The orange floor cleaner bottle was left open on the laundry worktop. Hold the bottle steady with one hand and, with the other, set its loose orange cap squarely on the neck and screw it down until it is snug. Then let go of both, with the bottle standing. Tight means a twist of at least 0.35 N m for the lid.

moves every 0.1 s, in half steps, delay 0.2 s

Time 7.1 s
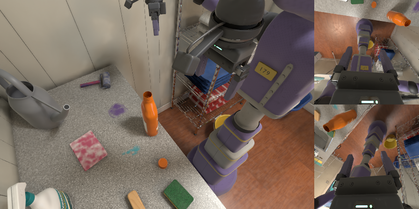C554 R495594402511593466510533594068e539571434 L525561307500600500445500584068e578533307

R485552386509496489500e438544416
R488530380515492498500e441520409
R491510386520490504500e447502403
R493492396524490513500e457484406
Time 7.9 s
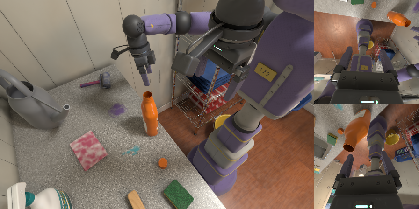C554 R488607357515598488505511599068e519576399 L525560306500600500445500584068e579533307

R501476469511498518500e495474461
R502484483506500511500
R504492493502500504500
R504498498
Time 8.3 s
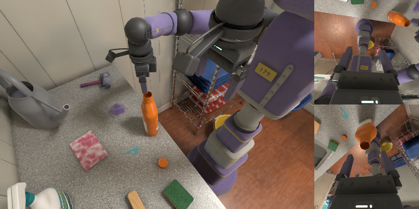C554 R486602348501600500502500600068e518571392 L525560307500600500445500584068e579533307

hold
hold
hold
hold
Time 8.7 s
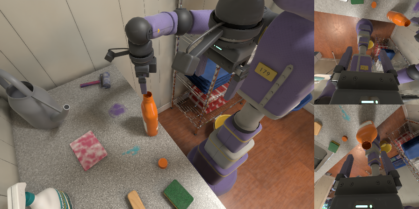C554 R486602348500600500502500600068e518571391 L525561307500600500445500584068e579533307

R507498501
R510498501
hold
hold
R506498500
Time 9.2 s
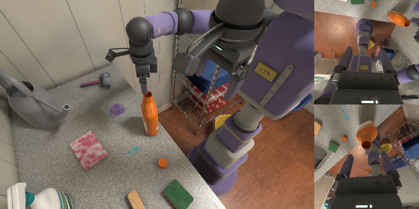C554 R487602348500600500502500600068e518571392 L525560307500600500445500584068e579533307

hold
R506498500500500500486
R506508500
R506524500e500504500
R506542500e500510503
R506556500
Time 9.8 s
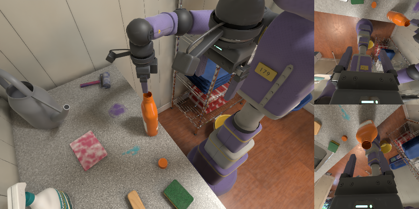C554 R487604348500600500502500600054e518571392 L525561307500600500445500584068e579533307

R504556501
R506548500
R506536500
R506522500
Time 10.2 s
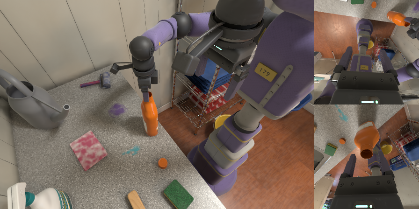C554 R487615348500600500502500600054e518575394 L525561307500600500445500584068e578533307

hold
R504500501
R504498501500500500469
hold
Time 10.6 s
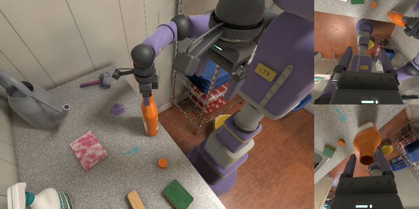C554 R487620347500600500502500600054e519577394 L525560307500600500445500584068e578533307

hold
hold
hold
hold
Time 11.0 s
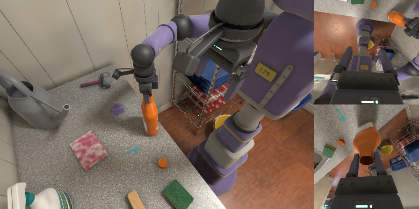C554 R487620348500600500502500600032e519577394 L525560307500600500445500584068e578533307

hold
hold
R506492500
R506486500
R505482497499494502500
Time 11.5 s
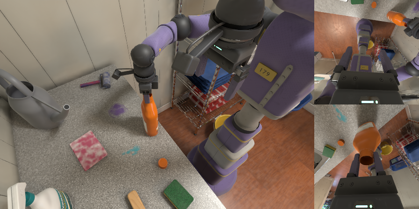C554 R487620348500600500502500600033e519577394 L525561307500600500445500584068e578533307

R508480494499484502500
R512480489500472500500
R516486485500460500500
R514492483500454500500
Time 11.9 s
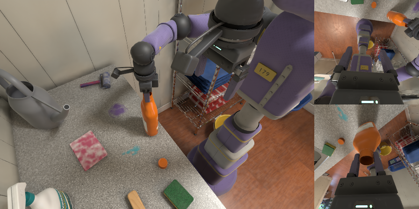C554 R487617347500600500493500600033e519576393 L525560307500600500445500584068e579533307

R513496485500456500500
R513504488500468500500
R511514494499482502500
R507514498500492500500
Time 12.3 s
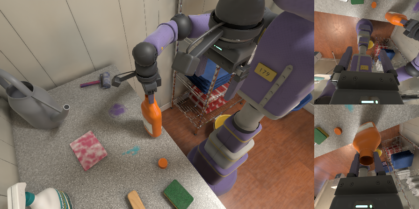C554 R489616343500600500461500592033e518576392 L525560307500600500445500584068e579533307

R506510500
hold
R504498501
hold
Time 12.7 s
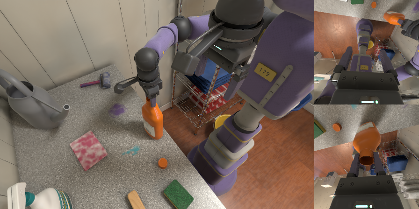C554 R490620342500600500456500590033e518577391 L525560307500600500445500584068e579533307

hold
R504502501500500500521 L505520504505506507500
L502540507511514515500e525494447
L499558510516526524500e532506421
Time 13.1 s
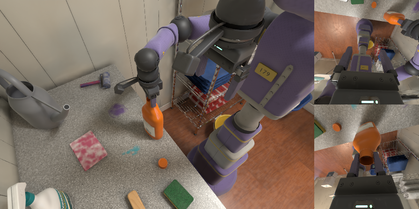C554 R490620343500600500456500590033e518577391 L525561307499600500446499584068e580532305

R504498498 L494574513521534534500
L494576516521538540500
R504494501 L495572517518538543500
R504478501 L495566517517536544500
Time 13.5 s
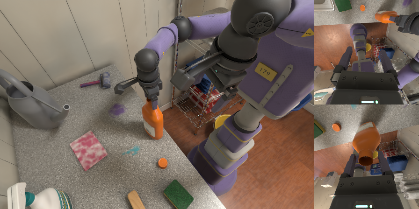C554 R490620342501600500456500590054e518577391 L523576309481597515467479592068e589535287

R507462495 L497562516516534546500
R514456469499500504500 L501558511512532547500
R519462442498500506500 L503552508509530550500
R523498422496500507500 L506546505508528552500e524560460
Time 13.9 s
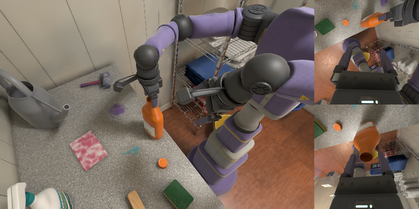C554 R490616342500600500456500590054e518576391 L521589313459585533498463593068e593542276

R525536413498500509500 L509542502505526552500e526564464
R524556415496500510500 L511540502502524552500e526574467
R523562419495502509500 L516536500502522552500e532590470
R522558429495502506500 L518528500501518551500
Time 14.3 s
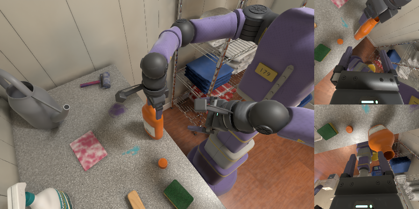C554 R495617324494600498456499590054e520577375 L522600314437559550537466586068e601559265

R520550438496500507500 L520524502500512548500
R517542451496500507500 L521522500500510545500
R513532467496500505500 L522520496499508544500
R509520484 L521516494498506536500
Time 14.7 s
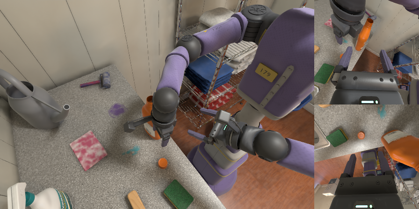C554 R498629307489599496457499590054e525581362 L525607313426532559558484580068e612584262

R503506497 L515512498499504526500
R502500504499500502500 L509506502498502514500
hold
L502498504502500501500
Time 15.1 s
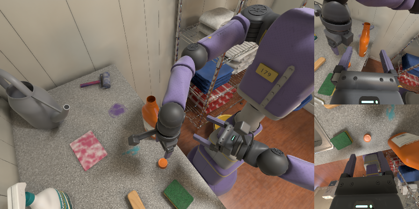C554 R500633303488599494457500590054e527582359 L529610311423514562563499578068e620600267

hold
hold
hold
hold
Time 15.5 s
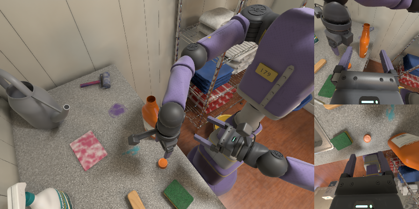C554 R499633303487599494457500590054e527582359 L529610311423513562563500578068e620600267

hold
R501498508 L500498506
R499498510 L502498507
hold
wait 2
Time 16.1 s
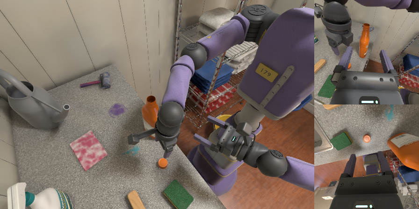C554 R499633304487599494457500590054e526582360 L529610312423513562563500578068e620600267

R503502505 L502500504
R503510505e502510494 L502510504e496528507
R503524505e501522493 L502524504e498556514
R502538504e501534493 L502538504e498572520
R502548504e501540493 L500548503e499576523
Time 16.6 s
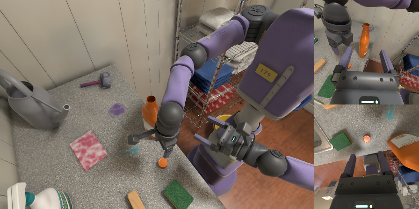C554 R499635304487599494457500590054e526585360 L529612312423513562563500578068e621606269

R505550504e501542493 L500550503e497572521
R503542505e500540494 L502542504e495562514
R503538505e500540494 L502540504e495558512
R503538505e500540494 L502540504e494556510
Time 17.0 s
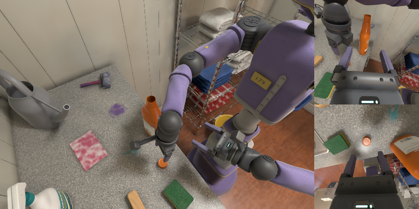C554 R499646304487599494457500590054e525594360 L529623312423513562563500578068e621622273

R502538504e500540494 L502540504e494554510
R502538504e500540494 L502538504e494554510
R505538504e500538494 L500536503e494552510
R505534504e500536494 L502534504e492550509
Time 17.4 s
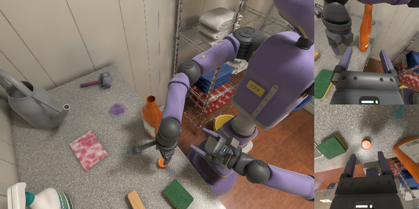C554 R499655304487599494457500590054e524603360 L529632312423513562563500578068e621634275

R502530504e498534496 L503530503e493550508
R502520504e497528495 L502520501e490544505
L500508503e492526506
L502500504e493510505
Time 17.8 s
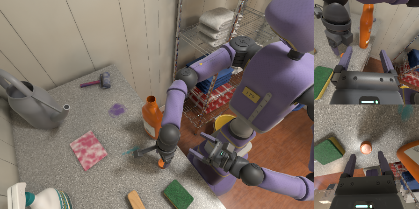C554 R499663304487599494457500590054e523610361 L529640312423513562563500578068e621644276

Le495502503
hold
hold
R506516502
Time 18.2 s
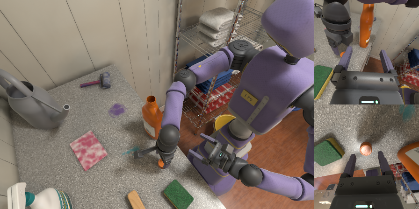C554 R499663304487599494457500590054e523610361 L529640312423513562563500578068e621645277

R509532502
R509544502
R506548502
R505538504
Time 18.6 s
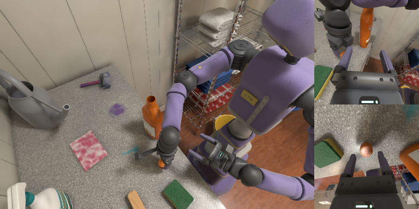C554 R500668304487599494457500590054e524613360 L529640312423513562563500578068e621645277

R503524505
hold
R503500503
R503498503498500499474
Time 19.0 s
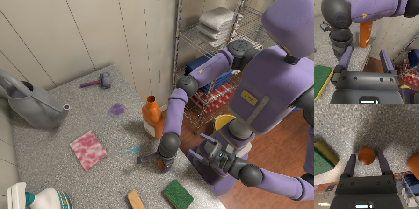C554 R500676304487599494457500590054e525616359 L529640312423513562563500578068e621645277

hold
R503498505500500500500
hold
hold
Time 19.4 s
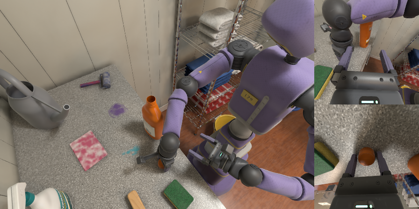C554 R500676304488599494457500590041e525617359 L529640312423513562563500578068e621645277

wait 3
R503498503
hold
R503498503
hold
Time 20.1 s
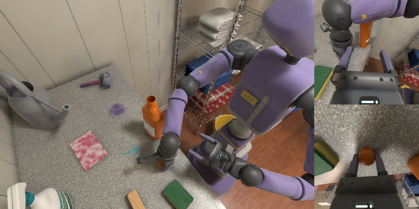C554 R500676304488599494457500590038e525616359 L529640312423513562563500578068e621645277

hold
R502476504
R502448507
R499416513
R494390519
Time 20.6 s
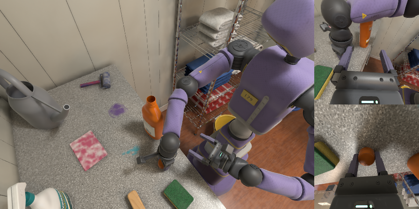C554 R500672304488599494457500590038e524614360 L529641312423513562563500578068e621645277

R491380529
R488380535 L500498503
R486380538 L491500508498502499500
R484380542 L477502514498504499500
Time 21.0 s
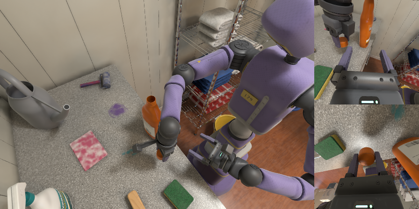C554 R498648308487599493457500590038e520601366 L529640312423513562563500578068e621645277

R483380544 L456504523498508499500
R482384545 L440506532498512499500
R476394558 L432506539500514500500
R471412573e508452528 L430504540500514500500
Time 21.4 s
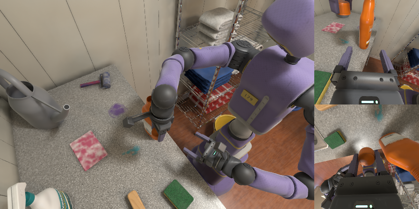C554 R495625315488599493457501590038e520591370 L523641314425514565565500576068e614646278

R467446583e501468541 L439502542498512499500
R467478583 L452502540498510499500
R476496564 L468500528500506500500
R487502539 L484500518500504500500
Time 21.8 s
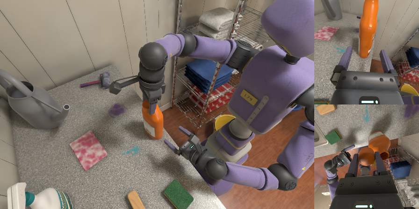C554 R487606332488599493457501590038e520582381 L507643324433515573574500567068e593644287

R498502514 L496498507
hold
hold
hold
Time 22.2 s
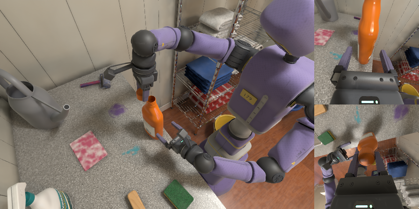C554 R484607339488599494457500590038e520582385 L503643328436515575576500565068e589644289

hold
hold
L504498498
R507500498 L507498495
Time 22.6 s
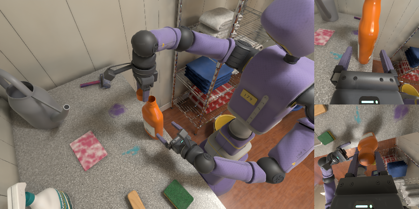C554 R484607339488599494457500590038e520582385 L503643328436515575576500565068e589644289

L507498495
hold
hold
L497498516500498503500
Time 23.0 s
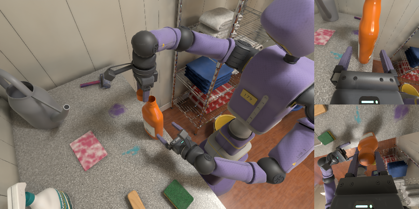C554 R484607339488599494457500590038e520582385 L503643327435515575576500565068e590644289

L487498533500496503500
L470498546500494500500
L457498552500492500500
L458498551
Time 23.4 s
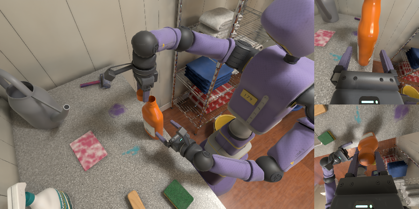C554 R484607339488599494457500590038e520582385 L500643332434514574574500567068e586644293

L465498543
L476496530
L487496518
hold
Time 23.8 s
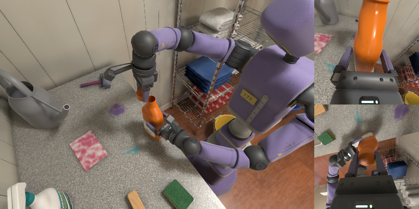C554 R484607339488599494457500590038e520582385 L490643342432514572573500569068e578641301

L504498501
L506498500500498500480
hold
L504498501500500500500
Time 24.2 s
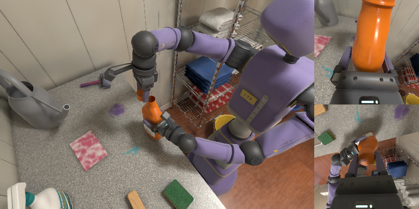C554 R484607339488599494457500590038e520582384 L489643344432514572572500569068e578640302

hold
hold
hold
hold
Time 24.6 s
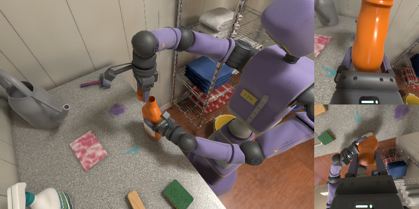C554 R484607339488599494457500590038e520582384 L489643344431514571572500569059e577640302

hold
hold
hold
R511508502505498491500
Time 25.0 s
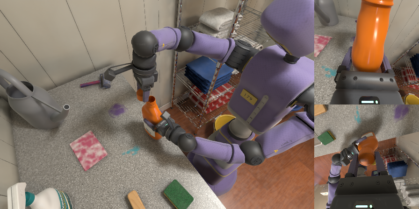C554 R484607339488599494457500590038e520582384 L489643344431514571572500569059e577640302

R519518506510498479500e504500477
R520524507510500479500e503500481
R519522506508500485500e501504487
R516518506504500493500e498504496
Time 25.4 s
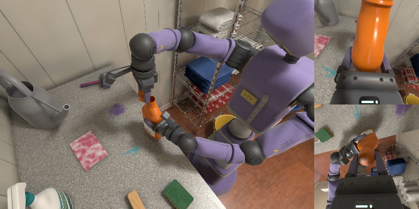C554 R486610340497600498456500590038e520582382 L489643344431514572572500569059e577640302

R516512506e498504506
R516506506e499502510
R514502505
R514500505
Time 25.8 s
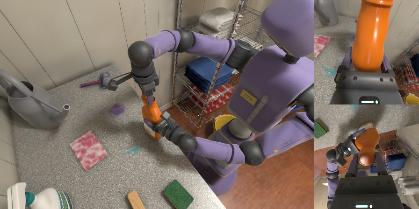C554 R488613341502600501456500590038e520583385 L489643344432514572572500569059e577640302

R513502503
R509502502499500504500
R507504501496500510500
R506504500492500515500
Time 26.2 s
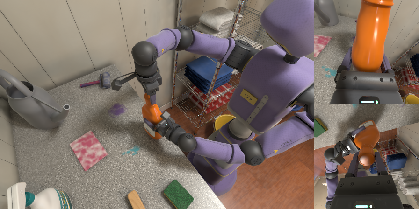C554 R490614342502600501456500590038e519583387 L489643344431514572572500569059e577640302

R503504500492500515500
R503504500494500513500
R504504498494500510500
R506502500
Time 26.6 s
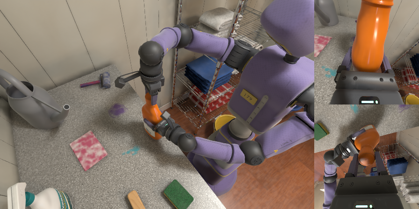C554 R490615342491600496456500590038e519584393 L489643344431514572572501569059e577640302

hold
hold
hold
hold
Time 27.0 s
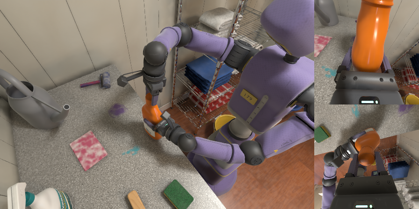C554 R490616342488599494456501590038e519584394 L489643344431514572572500569059e577640302

R503504500502500501505
R501510498
R503510500
R504506501499504502500
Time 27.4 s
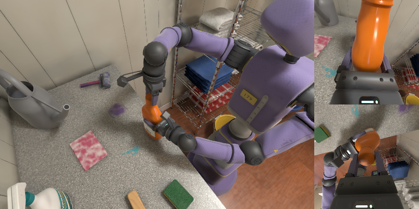C554 R490617342488599494456500590038e519585394 L489643344431514571572500569059e577640302

R504502501499526502500
R503502500502552501500
R503502500502574501500
R503502500502590501500
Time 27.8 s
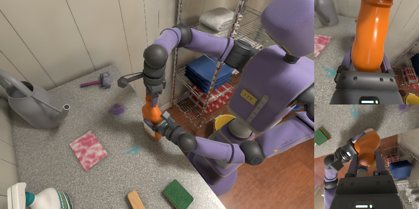C554 R490618342487599495469500595039e519585393 L489643344431514571572501569059e577640302

R504502501502598501500
R504502501502600501500
R504502501502600501500e502492470
R504502501500600500500
